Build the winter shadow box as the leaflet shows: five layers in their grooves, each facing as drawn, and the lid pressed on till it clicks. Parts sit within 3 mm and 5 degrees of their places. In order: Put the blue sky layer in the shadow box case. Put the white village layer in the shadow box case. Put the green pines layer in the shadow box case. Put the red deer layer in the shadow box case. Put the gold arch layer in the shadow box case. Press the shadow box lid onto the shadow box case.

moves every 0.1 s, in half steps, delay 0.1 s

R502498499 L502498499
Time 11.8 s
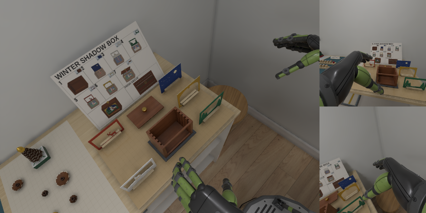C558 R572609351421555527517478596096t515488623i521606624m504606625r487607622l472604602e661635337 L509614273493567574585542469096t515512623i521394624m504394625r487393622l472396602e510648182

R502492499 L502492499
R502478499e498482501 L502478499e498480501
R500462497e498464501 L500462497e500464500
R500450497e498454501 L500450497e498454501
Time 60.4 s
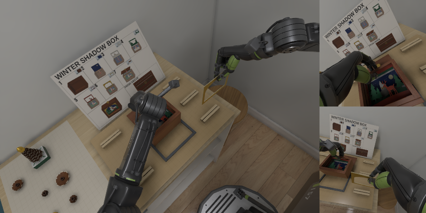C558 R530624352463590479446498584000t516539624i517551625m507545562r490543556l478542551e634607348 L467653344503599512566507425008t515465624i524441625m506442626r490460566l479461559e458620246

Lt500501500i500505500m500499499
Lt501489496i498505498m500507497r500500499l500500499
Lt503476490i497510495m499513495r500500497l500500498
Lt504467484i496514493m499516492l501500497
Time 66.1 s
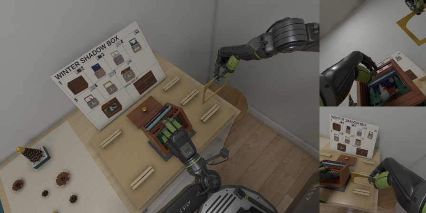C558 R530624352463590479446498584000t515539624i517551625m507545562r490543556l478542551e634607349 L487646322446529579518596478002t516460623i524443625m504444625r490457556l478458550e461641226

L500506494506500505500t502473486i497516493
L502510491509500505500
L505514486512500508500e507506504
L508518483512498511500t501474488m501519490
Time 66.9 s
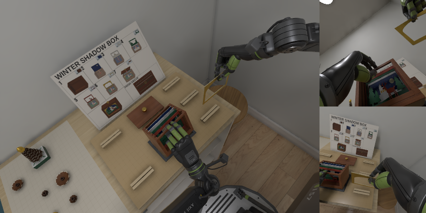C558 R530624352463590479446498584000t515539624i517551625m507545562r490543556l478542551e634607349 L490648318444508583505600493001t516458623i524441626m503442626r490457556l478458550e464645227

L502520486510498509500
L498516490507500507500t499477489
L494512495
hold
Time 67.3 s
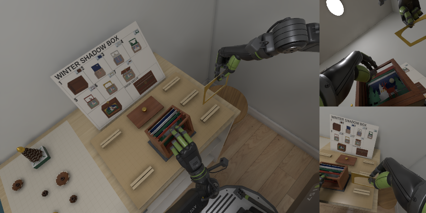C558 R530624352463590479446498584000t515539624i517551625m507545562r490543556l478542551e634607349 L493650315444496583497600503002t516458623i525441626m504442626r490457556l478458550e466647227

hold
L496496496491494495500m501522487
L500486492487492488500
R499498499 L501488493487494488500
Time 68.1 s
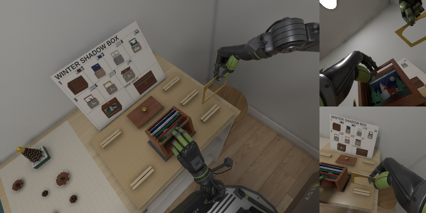C558 R530624352463590479446498584000t515539624i517551625m507545562r490543556l478542551e634607349 L493649314441508581504600494002t515461624i525444625m505445625r490457556l478458550e466648225

L508506488499500499500
L507506490e508514488
L507504490e509516484
L504504493
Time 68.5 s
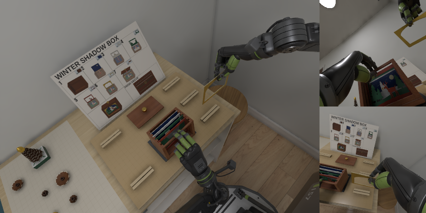C558 R530624352463590479446498584000t515539624i517551625m507545562r490543556l478542551e634607349 L495651312441509580506600492002t515461624i524444625m505445625r490457556l478458550e467649224

L503502494501500501500
hold
L501502496
hold
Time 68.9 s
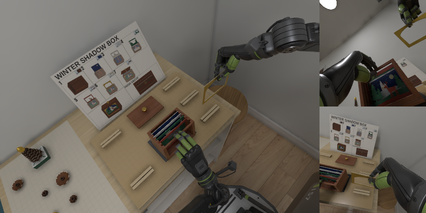C558 R530624352463590479446498584000t515539624i517551625m507545562r490543556l478542551e634607349 L496651311441508580505600493002t515461624i524444625m505444625r490457556l478458550e468651223

hold
Lt500485495i498507498m500510495
L498500496t500499500i500501500m500501500
Lt500502500i500498500m500498500
L500498497t500504499i500496499m500497499
Lt499510500i500491500m500491499r500501502l500501501
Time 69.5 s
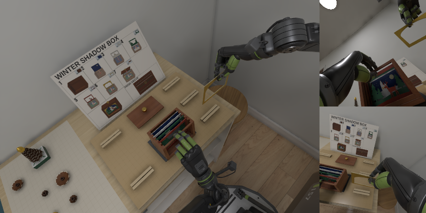C558 R530624352463590479446498584000t515539624i517551625m507545562r490543556l478542551e634607349 L496651311441508580505600493006t515463624i524442625m505442626r490457556l478458550e468651223

L501496496t500510500i500490500m501490499r500500504l501502505
L509498487t500507501i500495501m501494500r500501504l500501504
L519500476500502497500t500502500m501499500l501502504
L521498473492502490500r500503504l500501504
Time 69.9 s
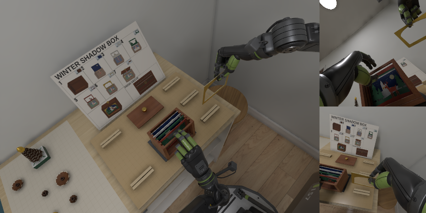C558 R530624352463590479446498584000t515539624i517551625m507545562r490543556l478542551e634607349 L496651310441509580505600493025t515472624i524432625m505433625r490458560l478460554e468651222

L517496478485502484500i500501500r500502504l501501504
L512496484485502484500r500501504l500499503
L508498488488502486500l500500502
L504498493r500500502
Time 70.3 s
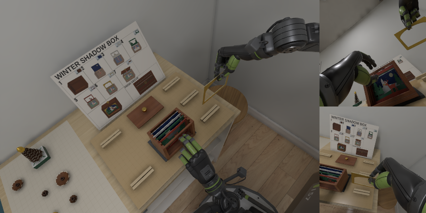C558 R530624352463590479446498584000t515539624i517551625m507545562r490543556l478542551e634607349 L500651306444521580514598484024t515472624i524433626m506434625r490460564l479461559e469652219

L501498496497500497500
Rt503511496
hold
L500500497t500496500i500506500m500505500
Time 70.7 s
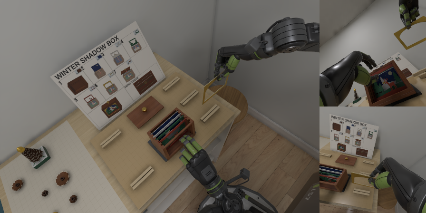C558 R530624352463590479446498584000t516539624i517551625m507545562r490543556l478542551e634607349 L501652305445526579517597481024t515472624i524434626m506434625r490460566l478461560e469652218

L501504496494500495500
L504512493487500488500t500496500i500506500m500505500
L505518491481500483500t500496500i500506500m500505500e501502496
L507524490476500478500t500496500i500506500m500505500e503502497
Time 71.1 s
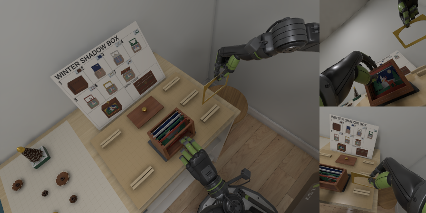C558 R530624352463590479446498584000t516539624i517551625m507545562r490543556l478542551e634607349 L501653305446532578521595476015t515469624i524439626m506439625r490460566l478461560e469653217

L507524490472500477500t500496500i500506499m500505500
L505526491472500477500t500496500i500507499m500505500
L503526494473500476500t500496500m500505500
L501528496473500476500t500496500m500505500
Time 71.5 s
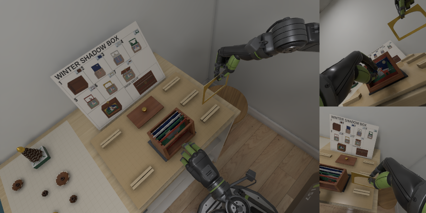C558 R530624352463590479446498584000t516539624i517551625m507545562r490543556l478542551e634607349 L503660303453554569536584459003t515464624i524447625m506445625r490460566l478461560e470654216

L497530500473500476500t500496500e500498503
L495532506473500479500t500496500e496496507
L492532509475500477500t500498499i499501500m500501499e496494507
L489532509475500477500t501493497i499503499m500504498r500499498l501499498
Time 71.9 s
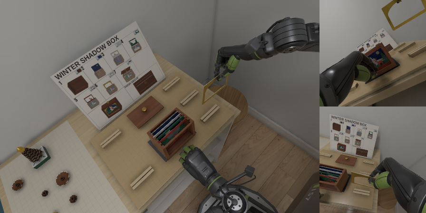C558 R530624352463590479446498584000t516539624i517551625m507545562r490543556l478542551e634607349 L503668303464574556549567443000t515460625i524450625m506449626r490460566l478461560e470654216

L490524508481500483500t501489496i498506498m500506497r500500497l501499497
L493516505487500488500t501493498i499504499m500504499r500500497
L496506502493500493500t500497500i499501500m500501500r500500497l501500497
Lt500497499r500500497l500500498
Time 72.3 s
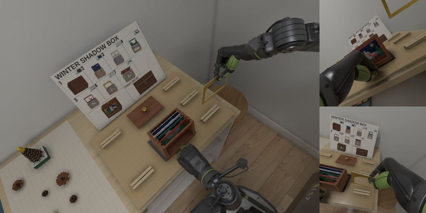C558 R530624352463590479446498584000t516539624i517551625m507545562r490543556l478542551e634607349 L501674305475586544556550434000t515458624i524450625m506451625r490460563l479460557e469653216

Lr500499498l500500498
Ll500499499
Li500502499
L499498501
L495496506
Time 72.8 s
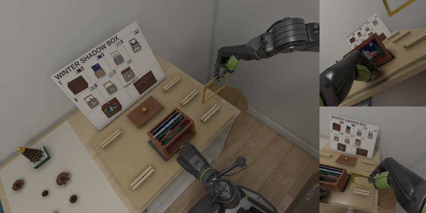C558 R530624352463590479446498584000t516539624i517551625m507545562r490543556l478542551e634607348 L501674305476587543557549434000t515459624i524450625m506450625r490459561l479459555e469653217

L493496507
L493496507
L492498506
L492498506
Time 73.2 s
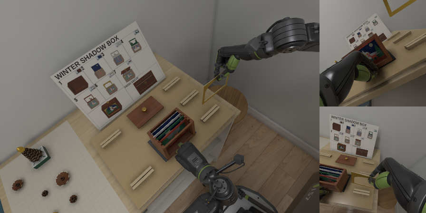C558 R530624352463590479446498584000t516539624i517551625m507545562r490543556l478542551e634607348 L500674308476587543557549434000t515459624i524450625m506450625r490459561l479459555e468652217

L492498506m500501499
L492498506
L492498506
L493498505
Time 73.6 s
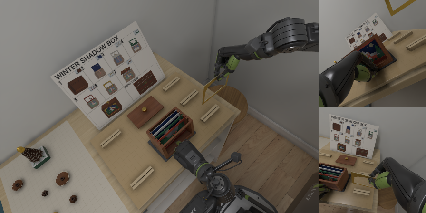C558 R530624352463590479446498584000t516539624i517551625m507545562r490543556l478542551e634607349 L498674309476587543557549434000t515459624i524450625m506451625r490459561l479459555e468652218

Rt501510496i502489496 L493500505
L493500505
L494498503
L494498503
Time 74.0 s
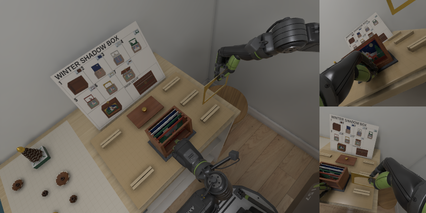C558 R530624352463590479446498584000t515539624i517551625m507545562r490543556l478542551e634607349 L497674311476587543557549434000t515459624i524450625m506451625r490459561l479459555e468651218

hold
hold
hold
hold
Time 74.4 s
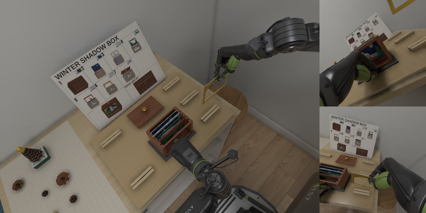C558 R530624352463590479446498584000t515539624i517551625m507545562r490543556l478542551e634607349 L496674311476587543557549434000t515459624i524450625m506451624r490459561l479459555e467651219

L512490481e499498501
L525474466t500503500i500495501m500494501r500500501l500501501
L531448460498500493500t500515501i501484502m500487501r500501503l501502503
L526424462494502486500t500523501i502479501m501477501r500502504l500502503
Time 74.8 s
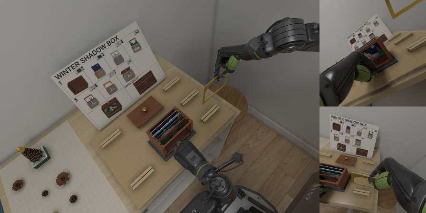C558 R530624352463590479446498584000t515539624i517551625m507545562r490543556l478542551e634607349 L500671307476587543557549434000t515460624i524447626m506447625r490459561l479460555e467651218

L513404477492502479500i500481499m500482500l500501503e487480532
L498394496490502475500i499488499m500487500r500500502e483468549
L481394515489504471500
L466404531489504471500r500499501l500499501
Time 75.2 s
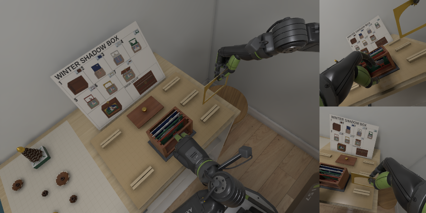C558 R530624352463590479446498584000t515539624i517551625m507545562r490543556l478542551e634607349 L502650304491592538563535430041t515481625i524425626m507426626r490461565l479462559e466648224

L450432552492504474500
L435460568493504478500
L427482577496502483500
L426494579496500486500e488472519
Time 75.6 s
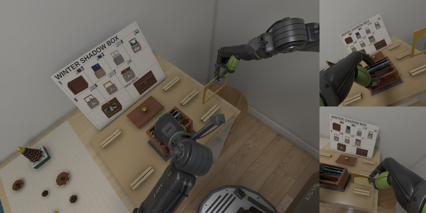C558 R530624352463590479446498584000t515539624i517551625m507545562r490543556l478542551e634607349 L491638316509595531565518426043t515482625i524424626m507424626r490460566l478461560e462640232

L426500579497500489500
R498498496 L425500580497502489500
R487496485 L426502581498502487500
R470494470 L423500582498500487500
